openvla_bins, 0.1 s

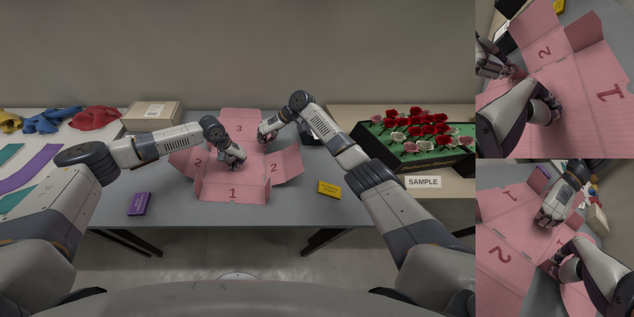R 122 -64 713, 1 59 80, -100 3 -1, 0, tips 16 40 124, 21 52 126, 9 51 125, -13 49 122, -28 49 109. L -18 41 683, -19 67 72, -95 5 -30, 0, tips 13 -37 125, 21 -45 124, 4 -48 124, -12 -51 121, -28 -53 109. Base. Head 0 50. Camera 562, 0 -65 -76

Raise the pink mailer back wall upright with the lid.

128 129 125 143 130 126 1 128 128 128 128 128 128 128 128 128 128 128 128 128 128 128 128 128 128 128 128 128 0 128 128 128 128 128 128 128 128 128 128 128 128 128 128 128 128 128 128 128 128
